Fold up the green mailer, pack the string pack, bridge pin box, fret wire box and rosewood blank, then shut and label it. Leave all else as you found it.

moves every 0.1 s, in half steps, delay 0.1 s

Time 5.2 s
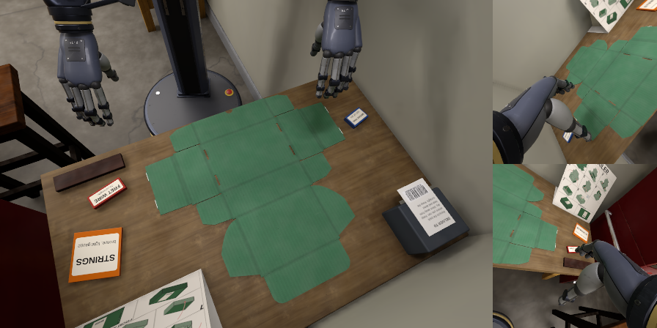C567 R428623341500600500505500400096t515488623i521606624m504606625r487607622l472604602e372594422 L542613355500600500495500600096t515512623i521394624m504394625r487393622l472396602e540585456

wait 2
Li501500500r500511501l500502501
Li502500500m501500500r500542494l502524507
Lm502500500r502564467l506554496
Li502500500r503552448l507562468
Lr502525456l504539454
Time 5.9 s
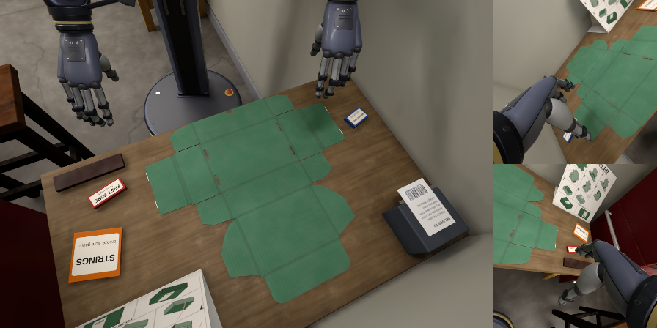C567 R428623341500600500505500400096t515488623i521606624m504606625r487607622l472604602e372594422 L542613355500600500495500600096t515512623i523395624m505394625r488436614l474422609e540585456

Ll502512462
Lr500500495
Lr500499495l501499494
Lr500500498l500500498e486508497
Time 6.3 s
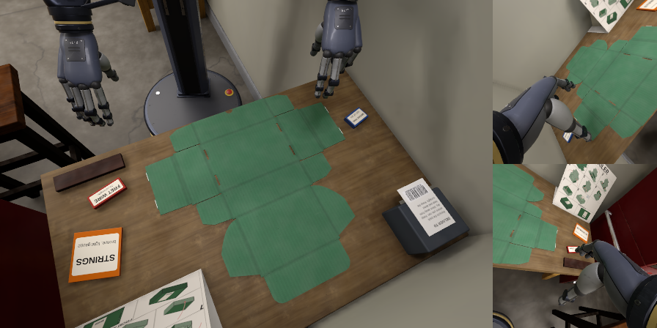C567 R428623341500600500505500400096t515488623i521606624m504606625r487607622l472604602e372594422 L542613355500600500495500600096t515512623i524395624m506394625r490461571l479461562e540585456

Lr500500498l500500499e464522491
Lr500500498e451530485
Lr500500498e449528482
hold
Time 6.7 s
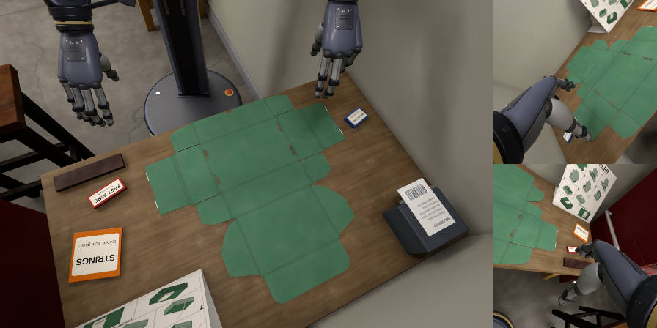C567 R428623341500600500505500400096t515488623i521606624m504606625r487607622l472604602e372594422 L542613355500600500495500600096t515512623i524395624m506394625r490460568l479461560e534589454

Le487506495
hold
Lr500499500
hold
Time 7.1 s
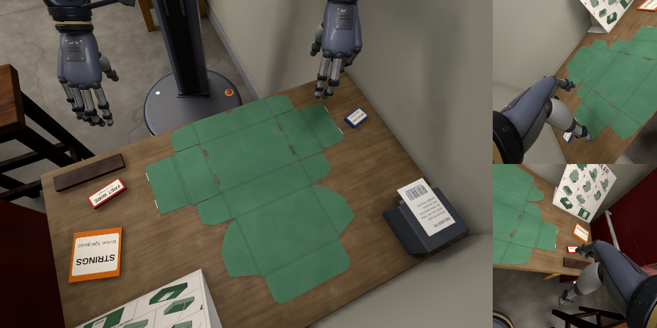C567 R428623341500600500505500400096t515488623i521606624m504606625r487607622l472604602e372594422 L542613355500600500495500600096t515512623i524395624m506394625r490460566l479461560e529591453

hold
R500504500 L500504500
R500516500e500516500 L500516500e500516500
R500532500e500534500 L498532501e500534500
R500544500e498544501 L500544500e498544501
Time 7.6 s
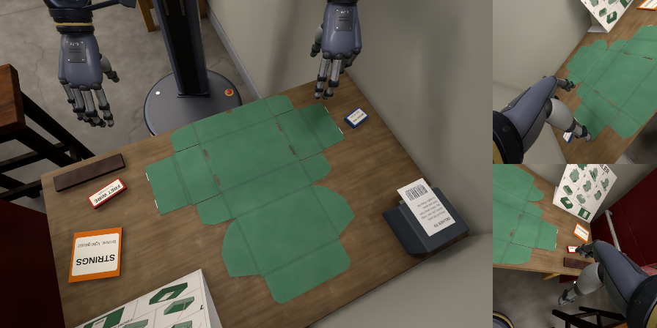C567 R428625341500600500505500400096t515488623i521606624m504606625r487607622l472604602e372595422 L542614355500600500495500600096t515512623i524395624m506394625r490460566l479461560e529592453

R500552500e499544503 L500552500e497544502
R498550501e499542503 L500550500e497544502
R498544501e499542503 L500544500e498542501
R500540500e500540500 L500540500e500540500
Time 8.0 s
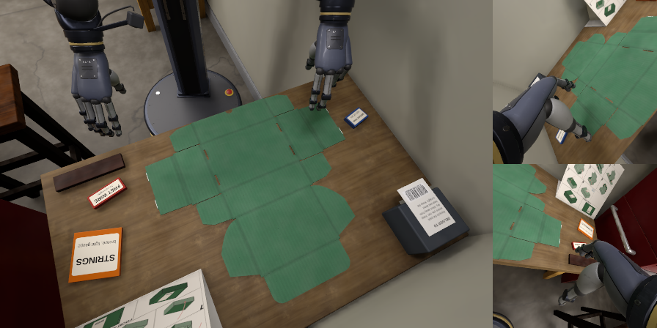C567 R428635341500600500505500400096t515488623i521606624m504606625r487607622l472604602e371605422 L542625355500600500495500600096t515512623i524395624m506394625r490460566l479461560e528601453

R500540500e500540500 L500538500e500540500
R500530500e501540497 L500530500e503540498
R500516500e499528496 L500514500e505528497
hold
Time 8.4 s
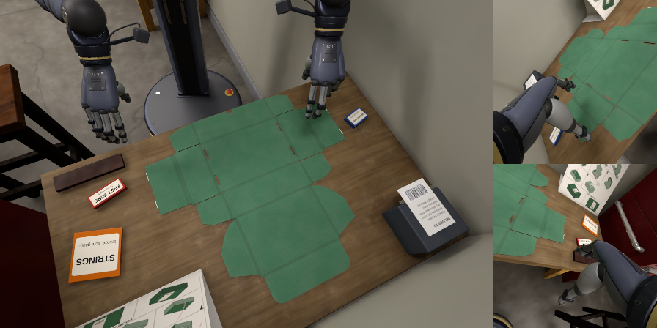C567 R428644341500600500505500400096t515488623i521606624m504606625r487607622l472604602e372614422 L542633355500600500495500600096t515512623i524395624m506394625r490460566l479461560e529610453

R500498500
hold
hold
hold
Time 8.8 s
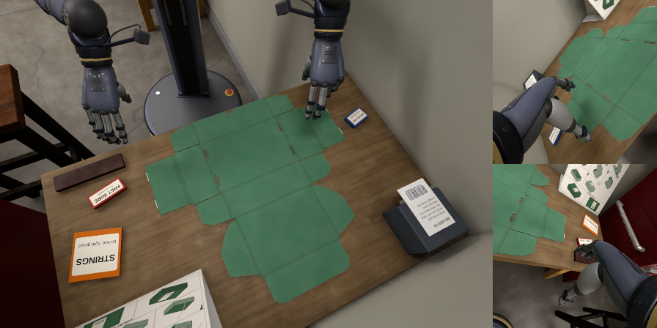C567 R428644341500600500505500400096t515488623i521606624m504606625r487607622l472604602e371615421 L542634355500600500495500600096t515512623i524395624m506394625r490460566l479461560e529612453

L497502499 B500500501
R503500501 L496500498 B500500503
R504500499 L496500498500502500500 B501500505
R507500500500498500500 L495500496 B501500508
R509500499 L494500495500502500500 B501500510
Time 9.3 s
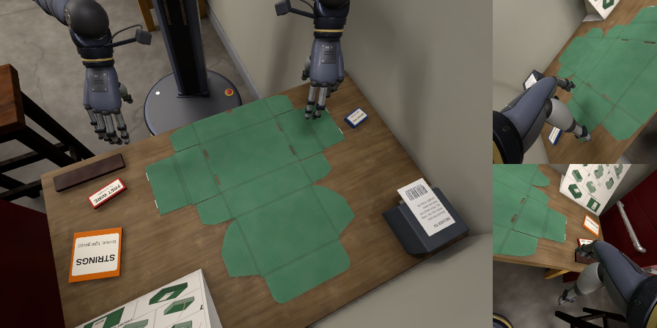C567 R429644341500600500505500400096t515488623i521606624m504606625r487607622l472604602e372615421 L542634356500600500495500600096t515512623i524395624m506394625r490460566l479461560e529612453

R510500500500498500500 L490500492500502500500 B501500513
R510500500500498500500 L486500490500504500500 B501500515
R509500499500498500500 L482500488500504500500 B501500516
R507500500500498500500 L480500485500506500500 B502500517
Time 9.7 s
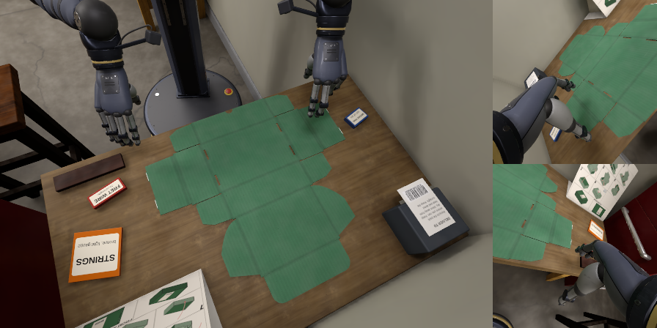C567 R436644340500600500511500401096t515488623i521606624m504606625r487607622l472604602e375615417 L544634357500600500493500600096t515512623i524395624m506394625r490460566l479461560e529612454

R506500501500498500500 L478500482500506500500 B502500519
R504500499500498500500 L475500478500506500500 B502500521
R504500499 L472500478500508500500 B502500522
R506500501 L470500477498508501500 B502500522
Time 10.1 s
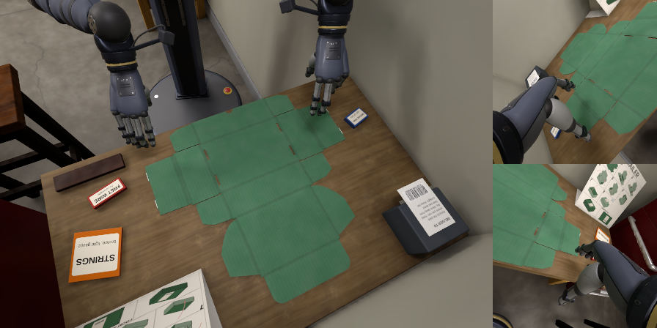C567 R444644339500600500518500402096t515488623i521606624m504606625r487607622l472604602e378615412 L545634358500600500492500600096t515512623i524395624m506394625r490460566l479461560e529612455

L469500476498508501500 B502500523
R503500501500498500500 L467500474500508500500 B503500523
L469500473500508500500 B503500524
L468500471500510500500 B502500524
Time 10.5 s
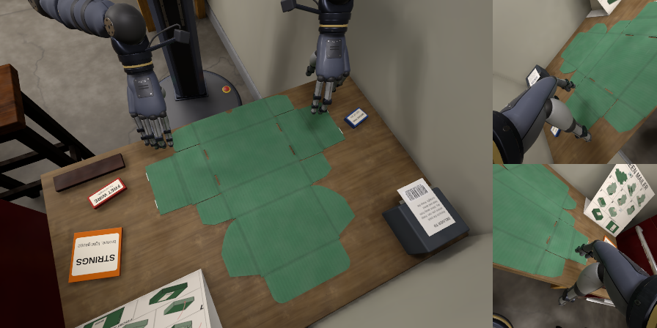C567 R454644339500600500525500403096t515488623i521606624m504606625r487607622l472604602e383615407 L545634359500600500491500600096t515512623i524395624m506394625r490460566l479461560e529613456

R500500500 L466500472500510500500 B502500523
L465498473500508500500 B502500522
R498500501 L466498472500508500500 B502500522
R497500499 L469500473500508500500 B502500521
